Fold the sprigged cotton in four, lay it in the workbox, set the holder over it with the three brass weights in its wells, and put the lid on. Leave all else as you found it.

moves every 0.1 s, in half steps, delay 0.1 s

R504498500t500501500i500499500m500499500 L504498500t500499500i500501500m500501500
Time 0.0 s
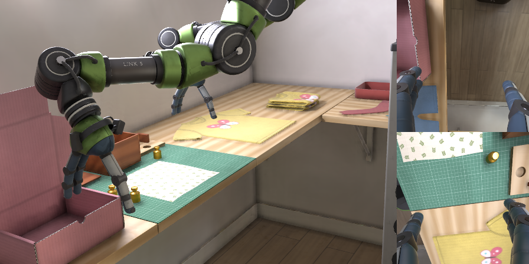C517 R491601648500600500419500559126t500425646i512574647m488574647e559521644 L449592467500600500581500441126t500575645i512426647m488426647e512534517

R502508500502502510500t500509500i500491500m500491500 L506498514498504504500t500491500i500509500m500509500
R502522500507508522500t500512500i500488500m500488500 L511498534496508512500t500488500i500512500m500512500
R516530496509510530500t500511499i500489499m500489499 L522500569493514520500t500489500i500511500m500511500
R536524493509510532500t500510499i500490499m500490499 L537500601493516526500t500489500i500511500m500511500
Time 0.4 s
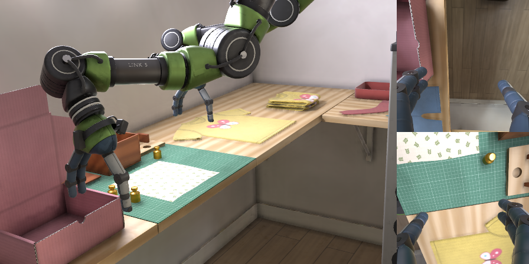C517 R490604648491600503422491562108t500437646i512562647m488562647e566528643 L450592472494600498578503438109t500564646i512438647m488438647e518539521

R558512488507510532500t500511500i500489500m500489500 L546502625495516528500t500489500i500511500m500511500
R572500486507510532500t500512500i500488500m500488500 L552502633497516528500t500489500i500511500m500511500
R586484486507510534500t500512500i500488500m500488500 L550504631501514526500t500489500i500511500m500511500
R594468485507512536500t500507500i500495500m500495500 L548502631503510526500t500489500i500511500m500511500
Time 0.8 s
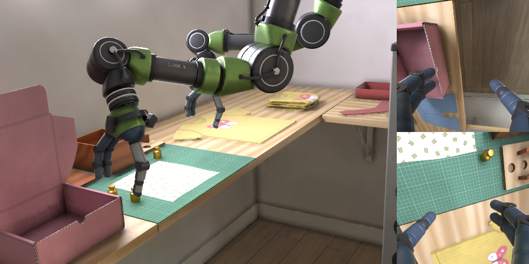C517 R501605646472596508429473565080t500450645i512548647m488548647e590545638 L458593495477597496570514430083t500550646i512451647m488451647e539550535

R596466485507510530500t500508500i500494500m500494500 L548500629507508524500t500497500i500502500m500502500
R592478483507506520500t500504500 L550500631511506524500t500488499i500509500m500509500
R584492484506502510500t500507500i500494500m500494500 L552500633513504522500t500499500i500501500m500501500
R580500482506500504500t500517498i500487499m500487499 L550502639517502520500t500489499i500509499m500509499
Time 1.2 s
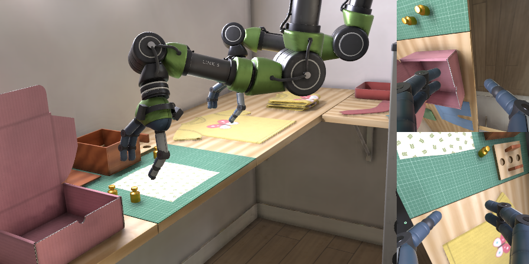C517 R517601643459590514437461567067t500458645i512542647m488542647e614552634 L465593518463593501565527429065t500540646i512459647m488459647e558553542

R578504482506500500500t500505500i500496500m500496500 L552504641519502517500t500502500i500500499m500500499
R579506480506498498500t500495500i500502500m500502500 L552508639522500515500i500499500m500499500
R579508480 L562510630524500515500
R580510482504498498500 L574514624526498513500i500499500m500499500
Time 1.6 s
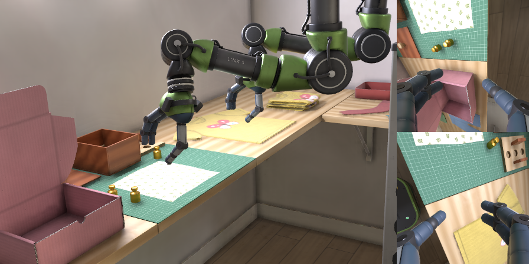C517 R530602640459590517436459565062t500460645i512539646m488539646e627553632 L474594543454588511561541432065t500542646i512459647m488459647e574553542

R578512484502500498500 L585516620526498509500
R574510484500500496500 L593518613526496505500
R574510484500498496500 L601518607526496499500
R576510486500498496500 L607518599524494493500
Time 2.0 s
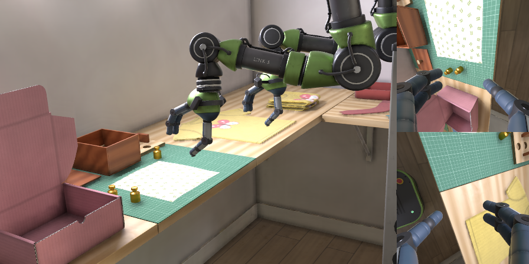C517 R544604638460590517435459564065t500458645i512540646m488540646e640553631 L490597564449583522561553441066t500542646i512459646m488459646e588550534

R580512486500498494500 L613520589522494487500
R580514486500498492500 L618524581518494483500
R578516486500498492500 L624528570513496480500
R574520488500498490500 L628530560509496476500
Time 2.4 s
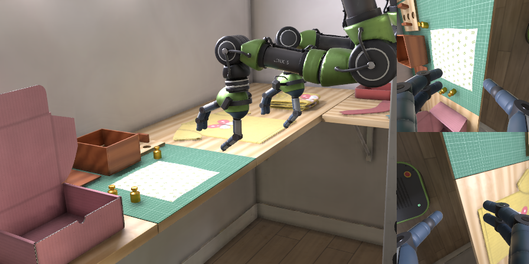C517 R558606635464592517433462563065t500458645i512540646m488540646e652550630 L510600579455584529567554449066t500542646i512459646m488459646e593546521

R572518488500498490500 L628532552505496474500
R572514486500496488500 L628532552499496472500
R566512486500496488500 L628532554493498472500
R558512488500496488500 L628532556487500472500
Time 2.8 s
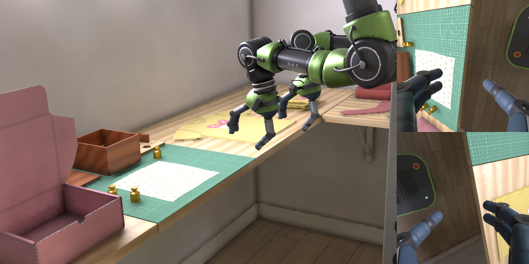C517 R569609633469594516430466562065t500458645i512540646m488540646e659548630 L530605587465589529575545452066t500542646i512459646m488459646e589544512

R546512493500498490500 L612528551485502476500
R534510495 L587524540485504482500
R524506497500500496500 L557516526
R512502498
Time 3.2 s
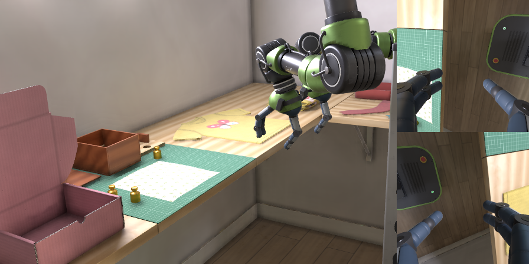C517 R577611632474595516427470562065t500458645i512540646m488540646e665546630 L549610596477595521579531447066t500542646i512459646m488459646e573547511

hold
hold
hold
hold
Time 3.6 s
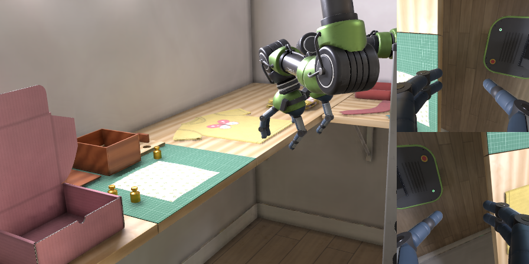C517 R578611632474595516427470562065t500458645i512540646m488540646e665546630 L551610596478595521579530447066t500542646i512459646m488459646e573548511

R500494500 L500494500
R500480500e498482498 L500480500e498484502
R500464500e498466498 L500464500498500500500e498466502
R500452500e498452498 L502452500e498452502
R502454498e498450500 L502454500e498450502
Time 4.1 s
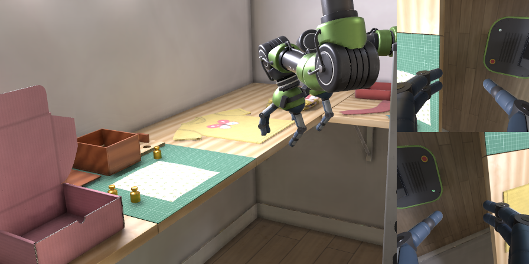C517 R578607632474595516427470562065t500458645i512540646m488540646e665541630 L550606596478595521579530447066t500542646i512459646m488459646e573543512

R502466498e500462500 L500466500e500460500
hold
R500494500
hold
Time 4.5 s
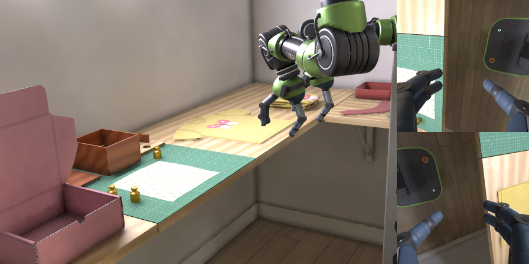C517 R578601632474595516427470562065t500458645i512540646m488540646e665536630 L550601596478595520579530447066t500542646i512459646m488459646e572538512

hold
hold
hold
B503503500
B510509501
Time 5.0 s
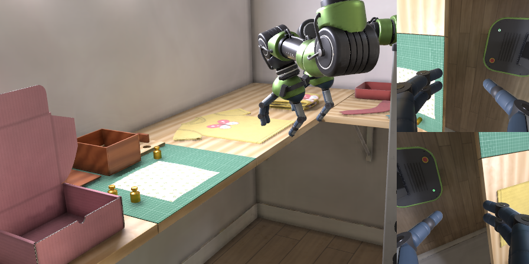C517 R577601632474595516427470562065t500458645i512540646m488540646e665536630 L550601596478595520579530447066t500542646i512459646m488459646e572538512

B518516502
B525523502
B532529502
B538535503
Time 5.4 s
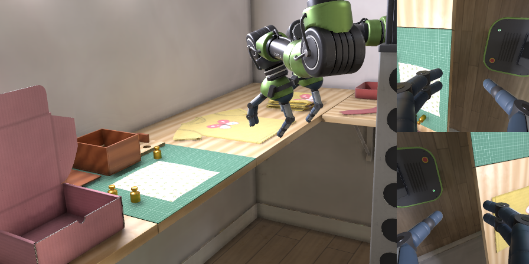C517 R564601630474595515427470561065t500458645i512540646m488540646e651537629 L537601595477595520580530447066t500542646i512459646m488459646e559538510

B543539504
B546542504
B548544503
B550546504
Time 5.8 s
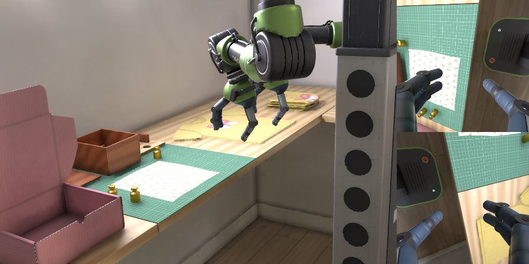C517 R536601626474595515426470560065t500458645i512540646m488540646e624536627 L510601591478595520580530448066t500542646i512459646m488459646e533538507

B550546504
B549545504
B547543504
B544540504
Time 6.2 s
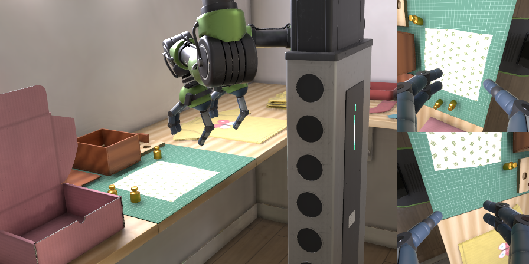C517 R507601622474595515425470559065t500458645i512540646m488540646e595536624 L480601586478595520581530449066t500542646i512459646m488459646e505538502

R504500500 B539536503
L506498500 B533530502
B527524502
B520518502
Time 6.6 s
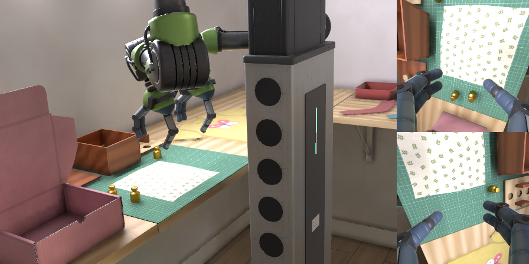C517 R486601619474595515425470559065t500458645i512540646m488540646e574536621 L460601583478595520581529450066t500542646i512459646m488459646e486538499

B513512501
hold
hold
hold
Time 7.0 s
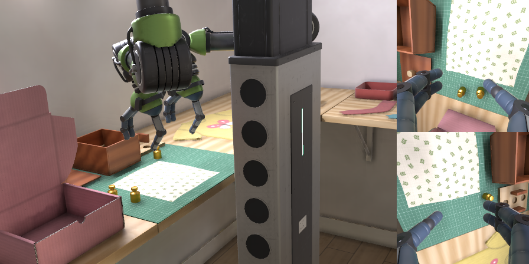C517 R482601618474595515425470559065t500458645i512540646m488540646e570536621 L456601582477595520581530450066t500542646i512459646m488459646e481538498

R504516496498500496500 L502514500496500496500
R498534492496498490500 L498534498494500492500
R496550490494498486500 L494550496490502488500
R494556492492498484500 L494558492488502486500
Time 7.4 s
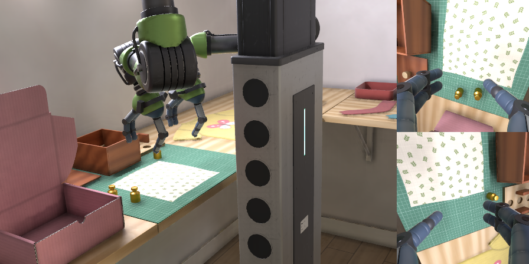C517 R483606617478597512423475559065t500458645i512541646m488541646e567538621 L457606582481597516582525449066t500542646i512459646m488459646e482539501

R496560494489498482500 L496562490488502486500
R496562494489498482500 L502564488488502486500
R496562492490498484500 L504562486488502486500
R496562490492498484500 L504562486488502486500
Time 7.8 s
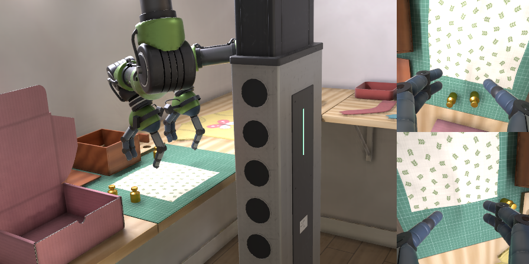C517 R482617616488599506420486559065t500458645i512541646m488541646e558540620 L456617580490599509583514446066t500542646i512459646m488459646e481541507

R496560490492498484500 L500562486488502486500
R496558490492498484500 L498562488488502486500
R498550492494498488500 L498552490
R500540496 L500542492494500494500
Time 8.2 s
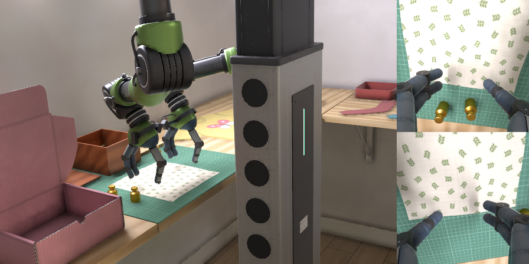C517 R481628614497600501419497558065t500458645i512541646m488541646e550542620 L456628578498600502583503445066t500542646i512459646m488459646e479542514

R502530496498500496500 L500530496
R502524496 L500524498
R504514498500500500500
L502506500
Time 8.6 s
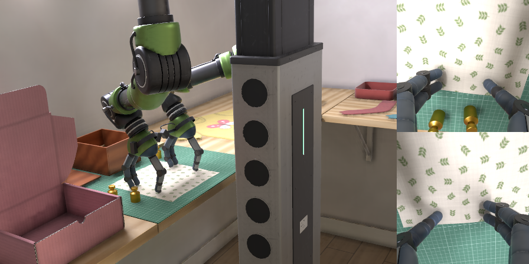C517 R481632614499600501419499558065t500458645i512541646m488541646e547543620 L456632577499600500583501445066t500542645i512459646m488459646e478543516

R502504500
hold
Rt500499501
Rt500504501i500496500m500496500 Lt500496500i500504500m500504500
Rt500505500i500495500m500495500 Lt500495500i500505500m500505500
Rt500505500i500495500m500495500
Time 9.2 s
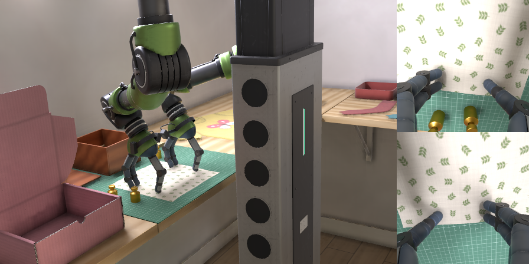C517 R481632614499600500419499558063t500459645i512539646m488539646e547543620 L456632577499600500583501445065t500542645i512460646m488460646e478543516

Rt500505500i500495500m500495500 Lt500495500i500505500m500505500
Rt500505500i500495500m500495500 Lt500495500i500505500m500505500
Rt500500501i500495500m500495500 Li500505500m500505500
Ri500495500m500495500 Lt500495500i500505500m500505500
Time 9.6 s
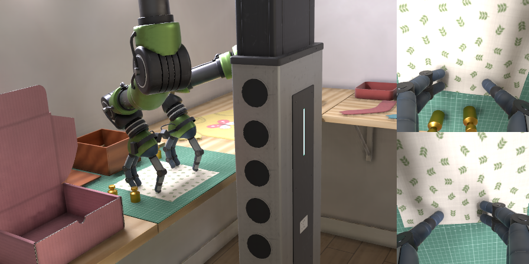C517 R482632614499600500419499558056t500460645i512534646m488534646e547543620 L457632577499600500583501445057t500539645i512465646m488465646e478543516

Ri500495500m500495500 Li500505500m500505500
Ri500495500m500495500 Lt500495500i500505500m500505500
Ri500495500m500495500 Lt500500501i500505500m500505500
Ri500495500m500495500 L500504498t500501500i500505500m500505500
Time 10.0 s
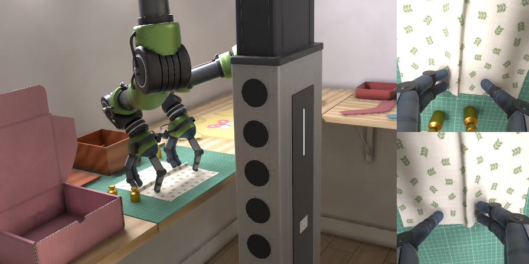C517 R481632614499600500419499558051t500459646i512528646m488528646e547543620 L456632577499600500583501445051t500537645i512469646m488469646e478543516

Ri500495500m500495500 Li500505500m500505500
Ri500495500m500495500 Li500505500m500505500
Ri500495500m500495500
Ri500495500m500495500 Li500504500m500504500
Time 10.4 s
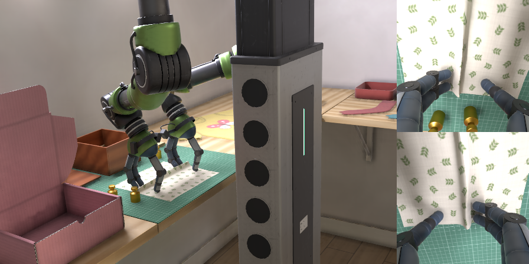C517 R481632614499600500419499558046t500459646i512522646m488522646e547543620 L456632577499600501583501445047t500538645i512475646m488475646e478543516

Ri500495500m500495500 Li500504500m500504500
Ri500495500m500495500 Li500504500m500504500
Ri500495500m500495500 Li500504500m500504500
Ri500495500m500495500 Li500504500m500504500
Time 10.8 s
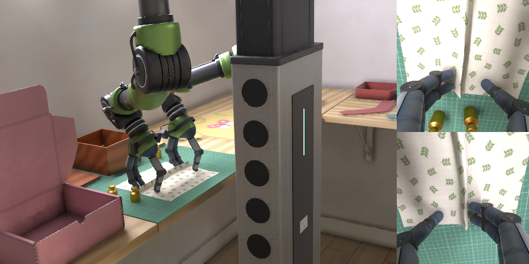C517 R481632614499600500419499558040t500459646i512517647m488517647e547543620 L456632577499600501583501445043t500538645i512479646m488478646e478543516

Ri500495500m500495500 Li500504500m500504500
Ri500495500m500495500 Li500504500m500504500
Ri500495500m500495500 Li500504500m500504500
Ri500495500m500495500 Li500504500m500504500
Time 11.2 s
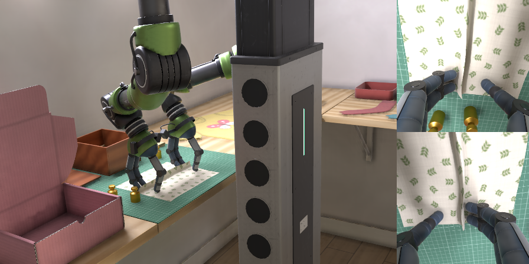C517 R481632614499600500419499558035t500459646i512511647m488511647e547543620 L456632577499600501583501445039t500538645i512483646m488482646e478543516

Ri500495500m500495500 Li500504500m500504500
Ri500495500m500495500 Li500504500m500504500
Ri500495500m500495500 Li500504500m500504500
Ri500495500m500495500 Li500504500m500504500
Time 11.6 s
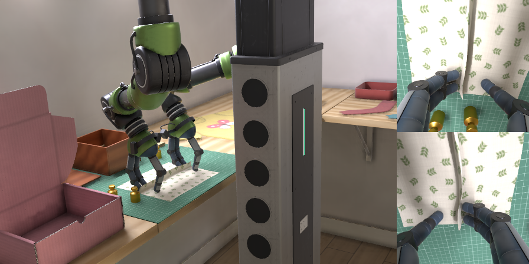C517 R481632614499600500419499558029t500459646i512506647m488506647e547543620 L456632577499600501583501445034t500538645i512487646m488487646e478543516

Rt500502499i500498499m500498499 Li500504500m500504500
Rt500509499i500495498m500495498 Li500504500m500504500
Rt500514498i500492496m500493496 Li500504500m500504500
Rt500515498i500492496m500492496 Li500504500m500504500
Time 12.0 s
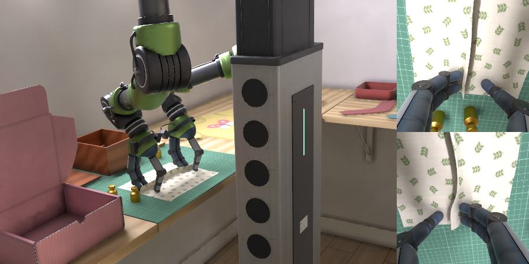C517 R482632614499600500419499558022t500462645i512501646m488501646e547543620 L456632577499600501583501445030t500538645i512491646m488491646e478543516

Rt500513498i500493497m500493497 Li500504500m500504500
Rt500509498i500494498m500494498 Li500504500m500504500
Rt500506499 Li500504500m500504500
Rt500505500 Li500504500m500504500
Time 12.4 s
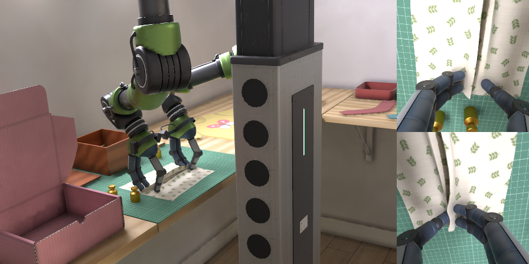C517 R481633614499600501419499558000t500476643i512493642m488492642e547543620 L456632577499600501583501445026t500538645i512496646m488495646e478543516

Rt500504500 Li500504500m500504500
Rt500504499i500499500m500499500 Lt500496500i500501499m500502499
Rt500504499 Lt500490499i500504497m500505497
Lt500485498i500508496m500508496
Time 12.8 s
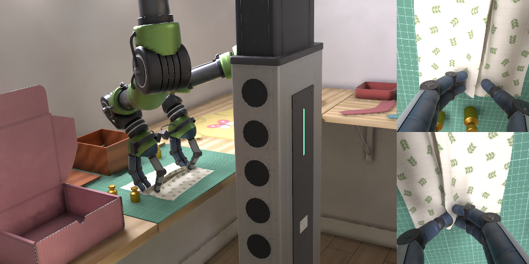C517 R481633614498600501419498558000t500478643i512492642m488492642e547543620 L456632577499600500583501445021t500537645i512499646m488499646e478543516

hold
Lt500490498i500506498m500506498
Lt500493499i500504499m500505499
Lt500494499
